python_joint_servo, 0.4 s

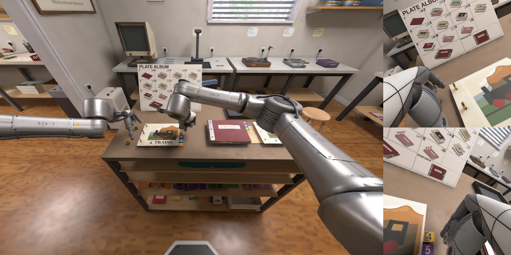R joints 80 26 -66 88 -134 99 -82, 638 32 51, 0 5 -100, 90 -43 -2, 0, tips 22 48 87, 19 50 134, 7 47 80, -11 44 72. L joints 80 81 -101 120 43 -37 91, 642 294 52, 1 -22 -97, -100 -3 0, 74, tips 9 11 133, 16 -112 134, 6 -47 80, -11 -43 71. Torso joints 691. Base. Head 0 42. Camera 140 2 516, 74 0 -67, 0 -100 0
right.servo_j([1.391, 0.447, -1.150, 1.540, -2.332, 1.725, -1.432])
right.gripper.move(0.000)
right.move_thumb(0.022, 0.048, 0.087)
right.move_index(0.019, 0.050, 0.134)
right.move_middle(0.007, 0.047, 0.080)
right.move_ring(-0.011, 0.044, 0.072)
left.servo_j([1.391, 1.407, -1.756, 2.101, 0.744, -0.653, 1.589])
left.gripper.move(0.074)
left.move_thumb(0.009, 0.011, 0.133)
left.move_index(0.016, -0.112, 0.134)
left.move_middle(0.006, -0.047, 0.080)
left.move_ring(-0.011, -0.043, 0.071)
torso.move(0.691)
base.move(0.000, 0.000, 0.000)
head.move(0.001, 0.732)

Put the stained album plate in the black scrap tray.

right.servo_j([1.383, 0.448, -1.157, 1.534, -2.339, 1.710, -1.437])
right.move_index(0.019, 0.051, 0.135)
right.move_middle(0.006, 0.047, 0.080)
right.move_ring(-0.011, 0.043, 0.072)
left.servo_j([1.368, 1.400, -1.749, 2.098, 0.716, -0.657, 1.613])
left.gripper.move(0.075)
left.move_index(0.016, -0.113, 0.134)
left.move_ring(-0.011, -0.044, 0.071)
head.move(0.003, 0.733)
